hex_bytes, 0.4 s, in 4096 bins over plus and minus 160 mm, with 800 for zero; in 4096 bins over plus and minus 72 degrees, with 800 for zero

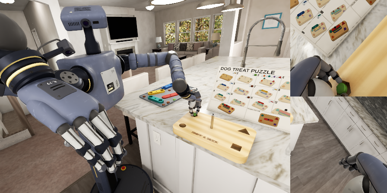R -114 176 196, 0 100 0, 94 0 -34, 96, tips 15 -12 123, 21 106 124, 4 106 125, -13 107 122, -28 104 102. L 251 443 709, 0 100 0, -87 0 -50, 11, tips 15 -29 125, 16 -66 126, 6 -43 70, -10 -40 62, -22 -39 56. Base. Camera 1409, -4 40 92, 100 9 0

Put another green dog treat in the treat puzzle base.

800800800800800800000800800800800800800800800800800800800800800800800800800800800800CF17FF83A8017FA7C280180180081B8018018227FD80081A800800800
